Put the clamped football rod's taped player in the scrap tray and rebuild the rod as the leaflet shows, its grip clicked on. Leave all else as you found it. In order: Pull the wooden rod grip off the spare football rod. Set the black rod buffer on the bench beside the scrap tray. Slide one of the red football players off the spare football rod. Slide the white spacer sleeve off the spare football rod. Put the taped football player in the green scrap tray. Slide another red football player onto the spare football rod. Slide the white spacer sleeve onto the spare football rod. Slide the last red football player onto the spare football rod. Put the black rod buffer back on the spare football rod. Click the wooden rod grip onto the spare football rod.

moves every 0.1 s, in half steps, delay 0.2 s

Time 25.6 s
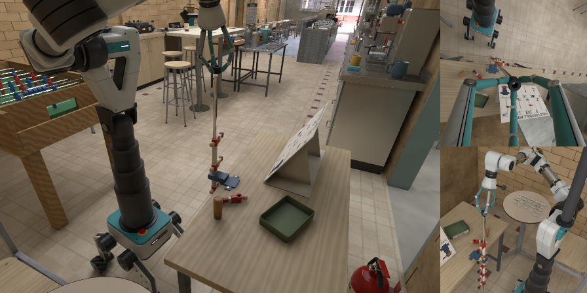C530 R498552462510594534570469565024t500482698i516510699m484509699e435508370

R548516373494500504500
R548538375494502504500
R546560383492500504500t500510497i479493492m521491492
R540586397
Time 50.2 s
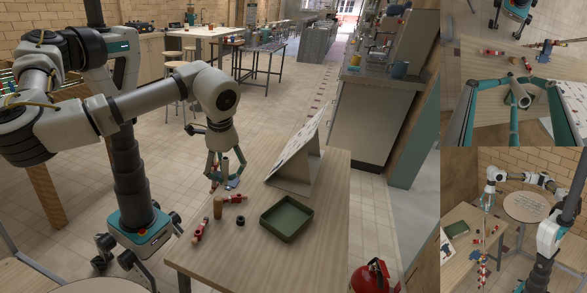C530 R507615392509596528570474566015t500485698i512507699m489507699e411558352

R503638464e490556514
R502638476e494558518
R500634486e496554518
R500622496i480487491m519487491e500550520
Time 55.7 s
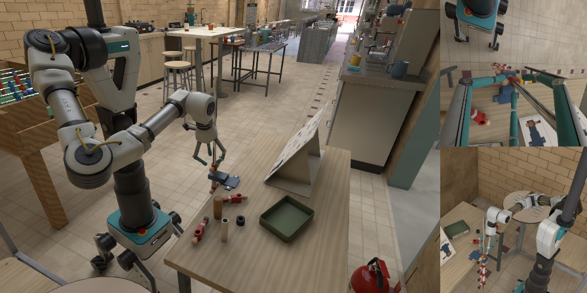C530 R495645463510594534577471557044t500472699i525514699m476514700e424590374

R502528502498484494500
R500518500498484494500
R500510498498488494500
R500504500
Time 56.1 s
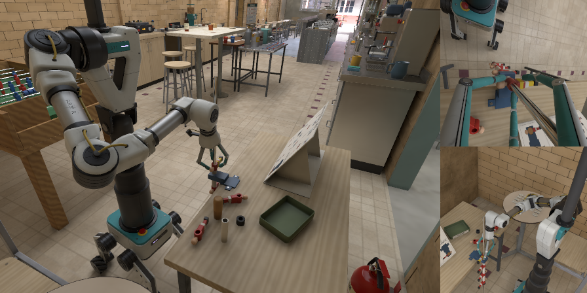C530 R497652465510593534574470560044t500472699i525514699m476514700e425592376

R500500502500496498500
Rt500502500i498499500m502498500
Rt500508500i493496500m507495500
Rt500511500i490494500m510494500
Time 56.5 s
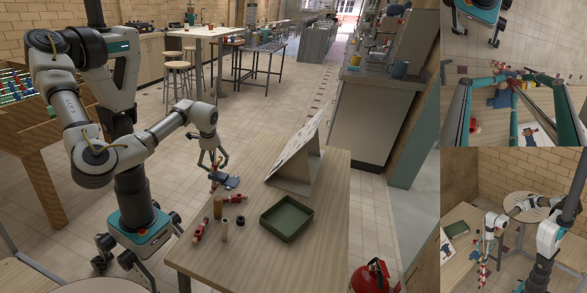C530 R497653465510593534570469564044t500472699i525514699m476514700e425591376

Rt500511500i490494500m510494500
Rt500501500i497498499m503498499
Rt500504498i492496497m509495496
Rt500508496i488494494m514492493
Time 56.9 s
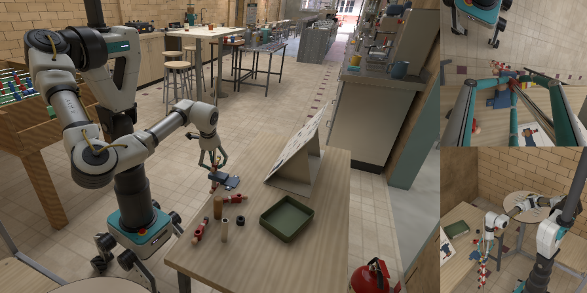C530 R497653465510593535570469564026t500482699i518509700m483510700e425591375

R500498502t500508497m513492495
Rt500509497i487496496m515490495
Ri489499498m515489495
hold
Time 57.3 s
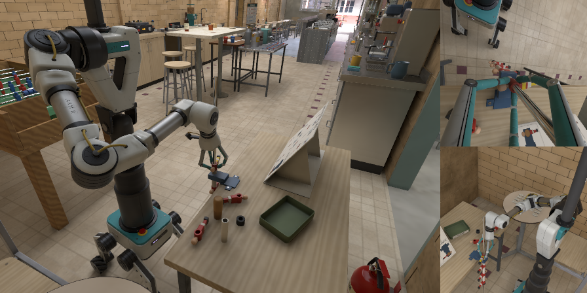C530 R497653465510593534570469564021t500484698i515505697m484510699e425591376

Ri489500498m515488494
hold
hold
R500476502
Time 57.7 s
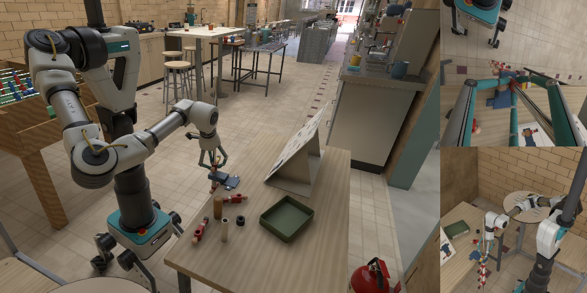C530 R497653465510593534570469564021t500484698i514505698m484510699e425591376

R500448502t500508498i488501497m515488494
R500412502
R500386502t500509498i487501497m516487494
R500364502t500511497i485499495m518485492
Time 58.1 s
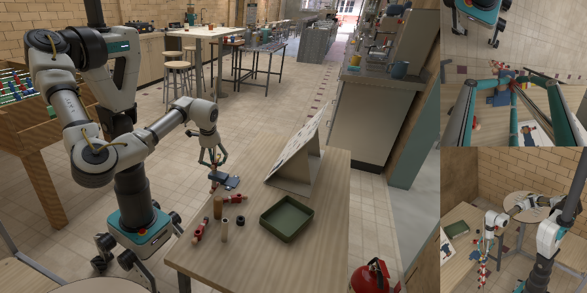C530 R497649465510593535570468564021t500484698i514505698m484510699e425590375

R500354502t500513496i483498495m520484491
R500348502i482498494m522484490
R500348502
R500346502m521484491
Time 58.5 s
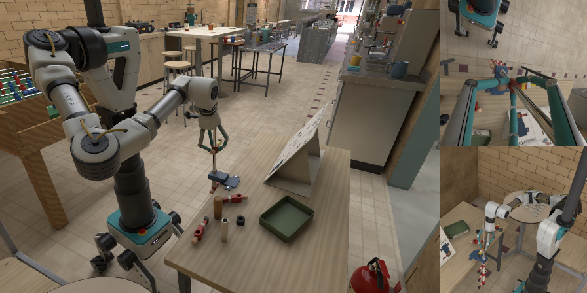C530 R497629465511593535570468564020t500484698i513505698m483509699e430582373

R500346502
R500346504
R500346504i483500495m520484491
R500346502
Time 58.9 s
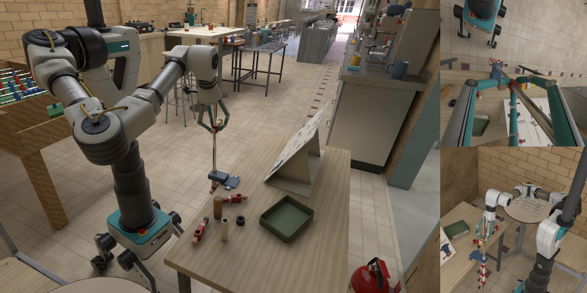C530 R497606465511593534570468564020t500484698i513505698m483509699e436570372

R500346502
R500344502
R500346504
R500350504e516384504
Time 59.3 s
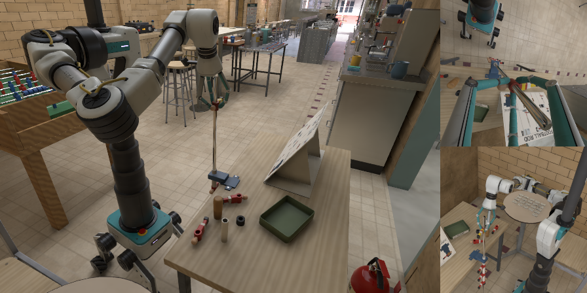C530 R497582465511593534570468564020t500484698i513506698m483509699e442556372

R500360504e506376502
R500382502e500392502
R500410502
R500446504t499512496i486499495m522484490
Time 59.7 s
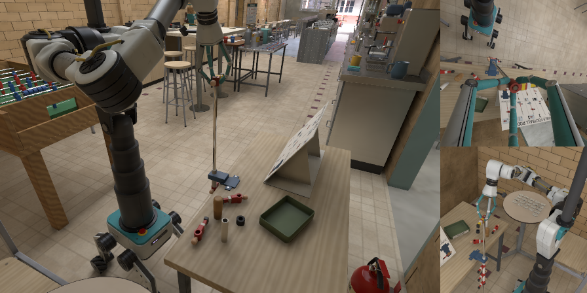C530 R497560465510593534570469564020t500484698i512506698m482509699e446539373

R500472504t499509498i491499498m521487492
R498488504t499506498i496501499m519490493
Rt499506498
Rt499506498i495500498m520489492
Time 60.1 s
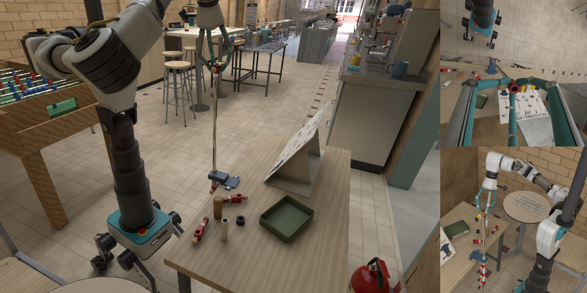C530 R497551465510593534570469564020t500485698i510508698m480508700e446529374

Rt499506498i493500498m522487491
R502498500
R516498488498504500500
R534496471498506500500t499506498m520487492
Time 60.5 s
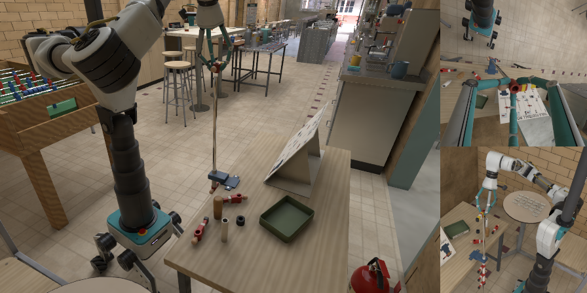C530 R497551465510593535570469564021t500485698i512508698m482510700e446529374

R559496447498510500500
R577496427496512500500e482474484
R591500413496514498500e480470484
R598508406496516498500e486476486
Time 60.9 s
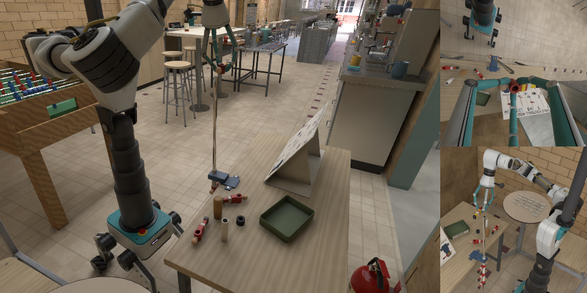C530 R503551460511594534572469562021t500485698i512507698m482509700e446529374

R598526406496518498500
R596544408494520498500t499507498i492500498m522486491
R587566417494520498500t499506499i493500499m521487492
R577584425494520496500t499507498i492500498m521487491
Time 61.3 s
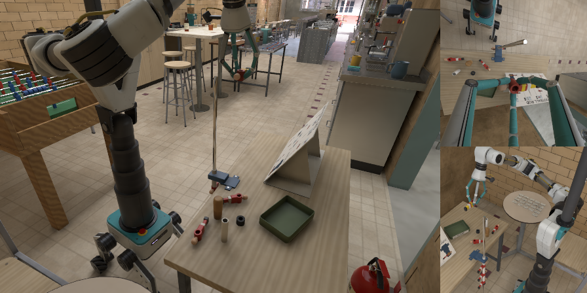C530 R518553445514594531577470556021t500485698i512507698m482509700e443526372

R567602437496518496500t499508498i490499497m524486490
R561616443496518496500t499507498i492500498m522487491
R555622449496518496500t499507498m520487492
R551626451496518496500t499506498i493501498m519488492
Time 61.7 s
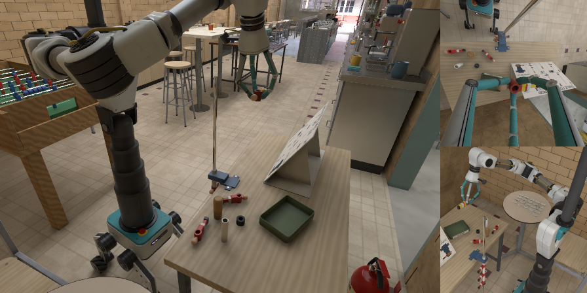C530 R531566432518595527582471549020t500485698i512507698m482510699e444532372

R549626453496518496500m520487492
R549628453496516498500t499506498m521487491
R549626453496516498500t499506498
R549626455496516496500t499507498i491501498m521486491
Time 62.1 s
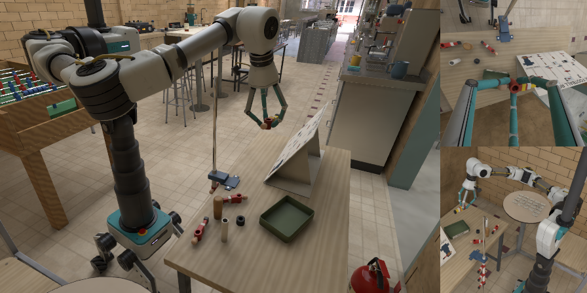C530 R539586424521595524586470541021t500485698i512507698m482510699e443542371

R549626455496518496500t499507498
R549626455498518496500t499506499i492502499m519487493
R549628455498518496500t499506499m518488493
R547630457498516496500t499508498i490501498m521486491
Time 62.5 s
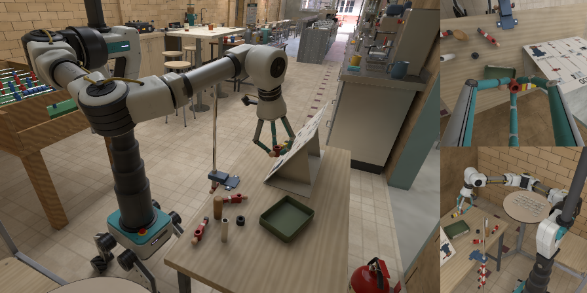C530 R547606416524595521589470534021t500485698i513507698m482510699e443552372

R543632459496514496500t499510497i488499497m525484489
R535634465496512496500t499511496i486498496
R526632476498510496500t499511496m524484490e507556532
R516626484t499511496m524484489
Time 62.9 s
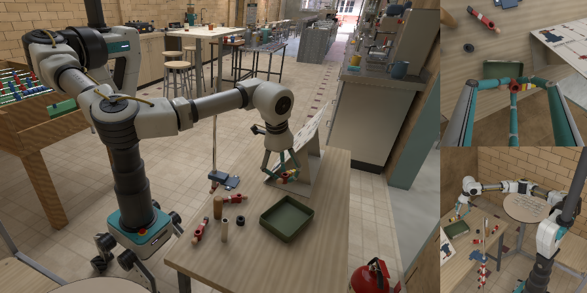C530 R555627409527595518591469527020t500485698i512507698m482510699e445562377

R510604492t499510496i487499496
R504578496t499508498i490501498m521486491
R500548500t499506498i492502498m519487492
Rt499505499i493502498m518488493
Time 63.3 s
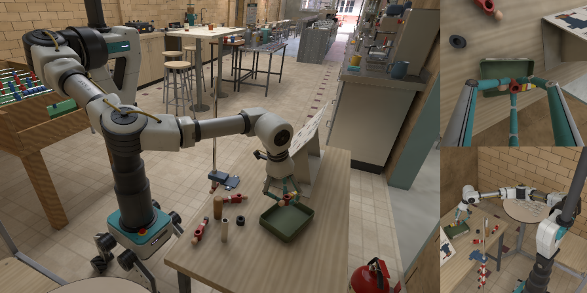C530 R558646406528594517592468524020t500486698i512507698m482510699e446570382

Rt499506498
Rt499506498m519487492
Rt499506498m520487491
hold
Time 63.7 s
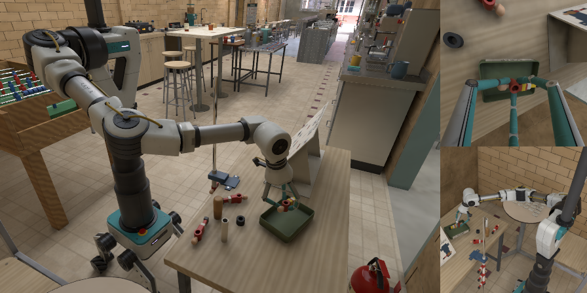C530 R558651405529594516592468524021t500485698i512507698m482510699e446573383

R500500502
R500516502t499506498m519488492
R500536504
R500550504
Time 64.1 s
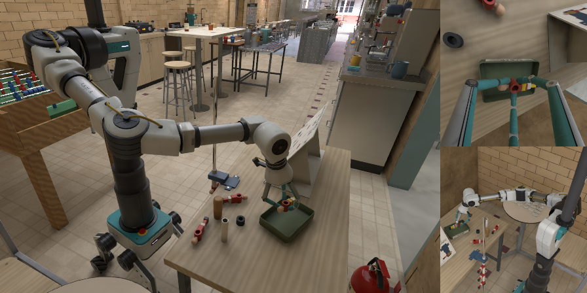C530 R558651405529594516592468524021t500485698i513507698m482510699e446573383

R500556502
R498550502
R498542502t499504499i494501499m515490495
R498526502t500501500i498500500m505497499
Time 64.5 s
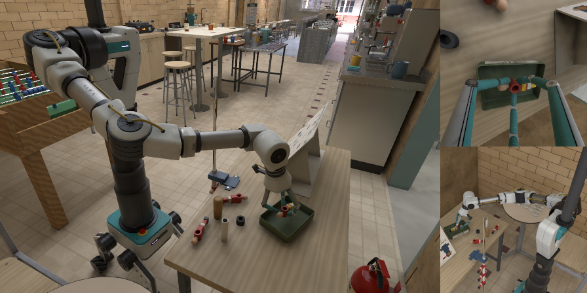C530 R558659405529594517592468524021t500485698i513507698m482510699e446576386

Rt500499500i501500500m499500500
R498504502t500499500i501501500m499501500
Rt500498500i502502500m499501500
Rt500497500i502502500m499501499
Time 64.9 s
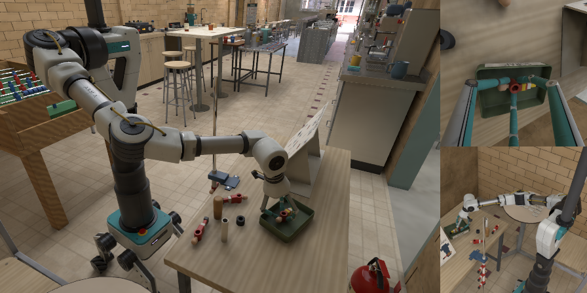C530 R558663405529594516592468524023t500484698i513507698m481511700e446578387

Rt500494500i506504500m496502499
Rt500494501i506504501
Rt500495501i506504501m498501500
Rt500497501
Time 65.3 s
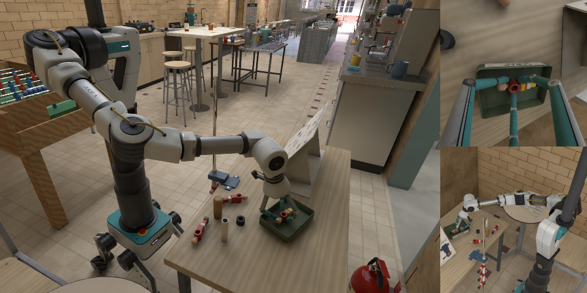C530 R558663405529594516592468524032t500479698i518510698m478513699e446579388

hold
Rt500498500
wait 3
R500492504502514502500t500496501i503501500m498501500
R500480506506524504500t500495501
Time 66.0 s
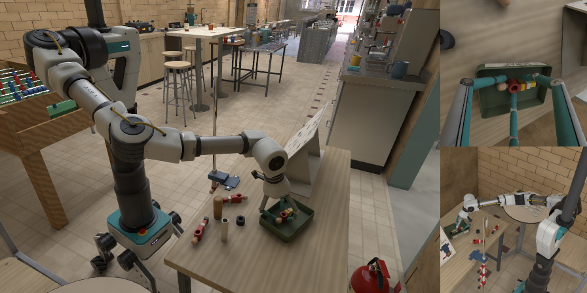C530 R558663405529594516592468524039t500475699i522513699m477513699e446579388

R500448508506522504500t500497500i502501500e502478486
R498418506504512502500
R490408510494486500500t500501500
R480420516486462498500t500501500
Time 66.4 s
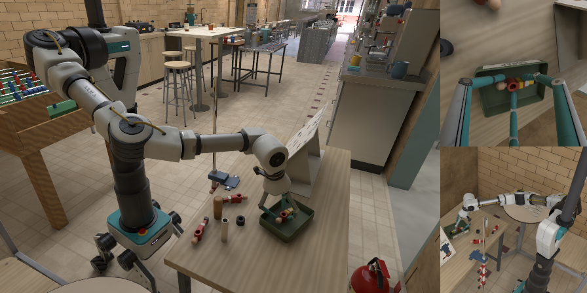C530 R558659406529594516594469514045t500470699i524514699m475514699e446578387

R472446522480442498500
R468468525476428498500
R464488527474420500500
R462498527474418500500e500480490
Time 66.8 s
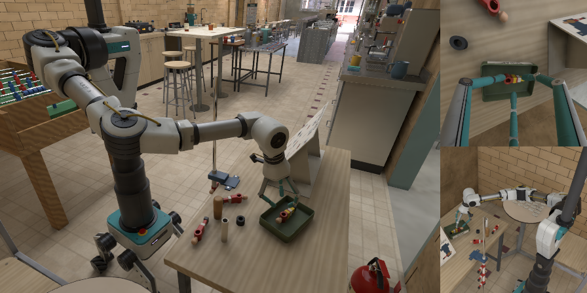C530 R555648408527595515589469534044t500472699i524514699m475514699e445572382

R462502527474416500500e500480490
R462506527476416500500e500482492
R462508527476416500500
R464506527478416500500
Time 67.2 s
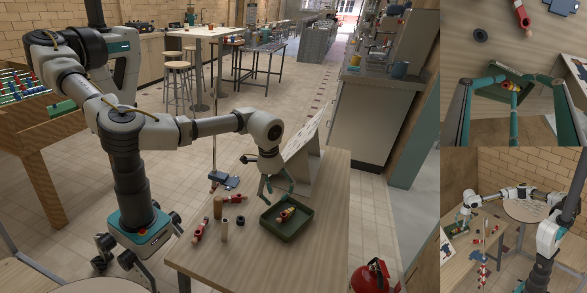C530 R549648411522597512565476572044t500472699i524514699m475514699e444569379

R462506527480416502500
R462506525480416502500
R462508525482414504500
R462508527482414504500
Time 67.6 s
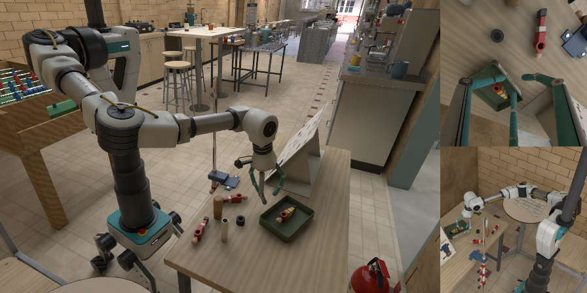C530 R543649415517598509526486596044t500472699i524514699m475514699e444567378

R462508527484414504500e506482498
R464506527484414504500
R462506527484414504500
R462508527486414504500
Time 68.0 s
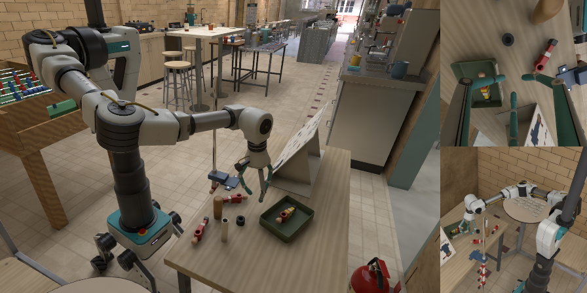C530 R537651419512599507480496598044t500472699i524514699m475514699e444565378

R462508527488414506500
R462508527488414506500
R464508527490414508500
R464506527490414508500e510484506
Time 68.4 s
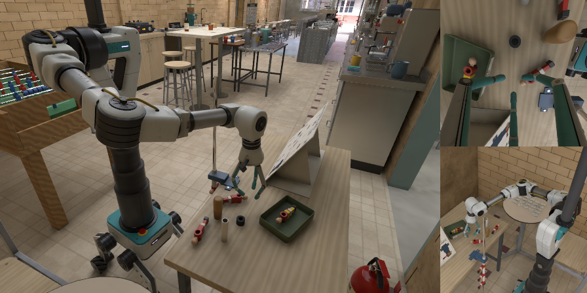C530 R531652423507600504438502578044t500472699i524514699m475514699e445563377

R466506525492420508500e510484506
R468504523494428508500
R474504520496444506500
R482502514498460504500
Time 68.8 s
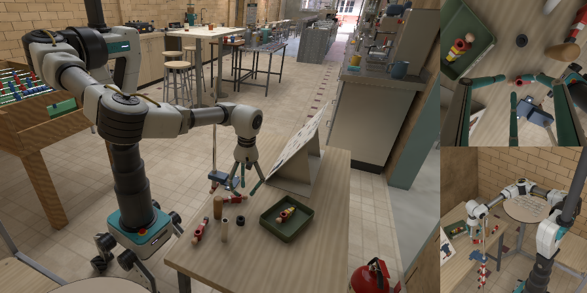C530 R525654426503600501410502543044t500472699i524514699m475514699e446561378

R490502508
hold
hold
hold
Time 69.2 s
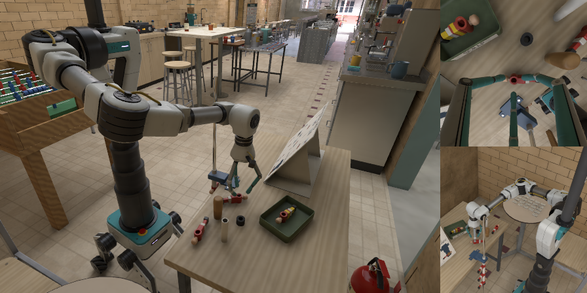C530 R522654428500600500403500523044t500472699i524514699m475514699e447560379

hold
R498514500
R496530498
R494544498
R496548498498496500500
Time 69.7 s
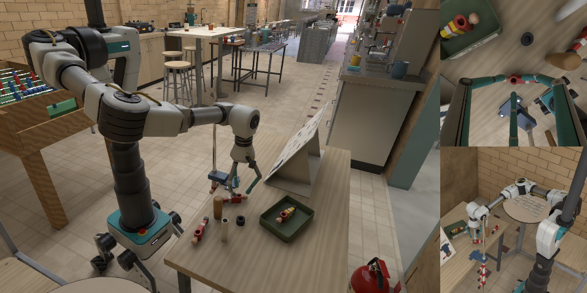C530 R522655428500600500402500522044t500472699i524514699m475514699e447560379

R500538500498490500500
R500528504500482500500
R500516504500482500500
R500508504500484500500
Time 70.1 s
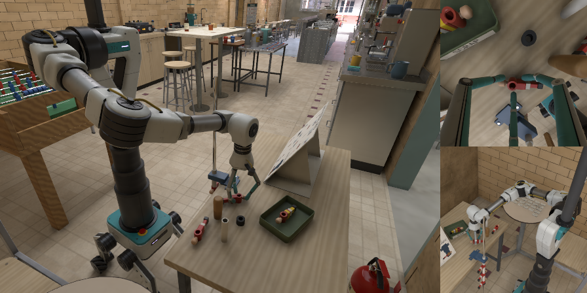C530 R521662427500600500402500519044t500472699i524514699m475514699e447564380

hold
hold
hold
R500498502t500502500i498499500m502499500
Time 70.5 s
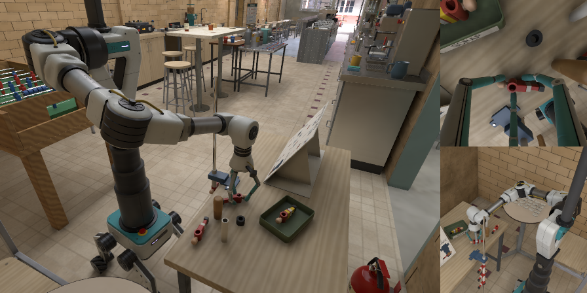C530 R522664428500600500401500511044t500472699i524514699m475514699e447565380

Rt500508500i493496500m507496500
Rt500512500i490494500m510494500
Rt500512500i490494500m510494500
Rt500503499i496498499m503498499
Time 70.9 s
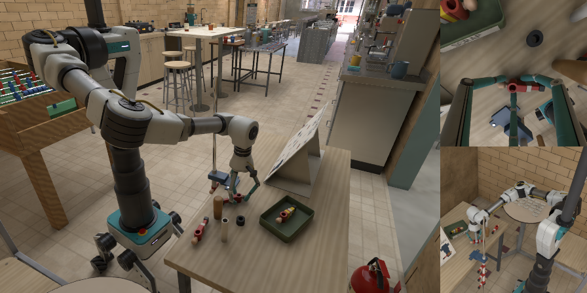C530 R522664428500600500401500511035t500477699i520512699m479512699e447565381

Rt500506497i491495496m510494496
Rt500512495i484492493m518489492
Rt500514495i483492493m520488492
Ri486496495m520487492
